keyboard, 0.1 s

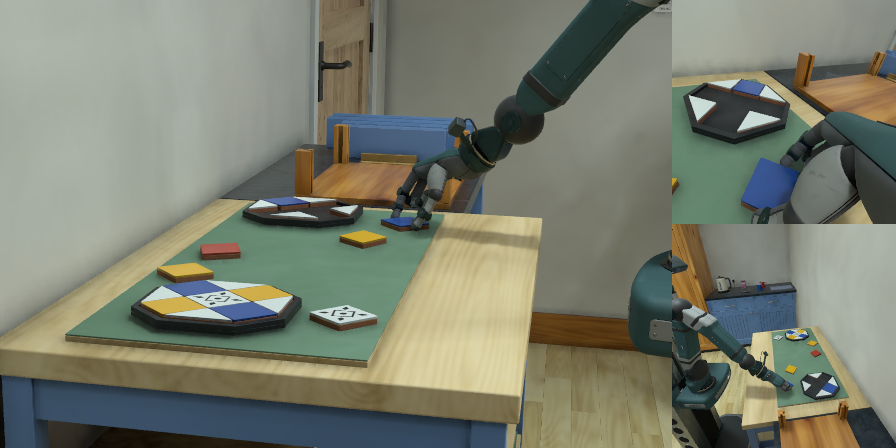R 120 383 1736, -49 84 -23, -44 -1 90, 33, tips 15 14 125, 15 80 126, 6 43 70. Camera 408, 0 22 97, 100 -2 0

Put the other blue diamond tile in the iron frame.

> x16 thumb 0 4 -1 index 0 -2 -1 middle 0 0 -1
